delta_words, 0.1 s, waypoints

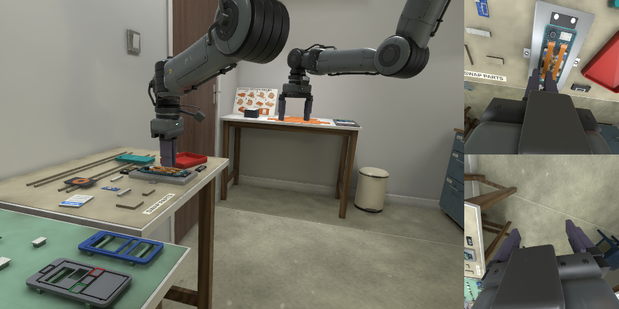R 238 103 1045, 0 100 0, 97 0 25, 94. L -170 212 753, 0 100 0, 27 0 96, 14. Base. Camera 268, 1 24 97, 100 -4 0

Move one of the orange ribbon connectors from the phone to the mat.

R near 1 L right 17 away 27 tipaway 0 B500500500
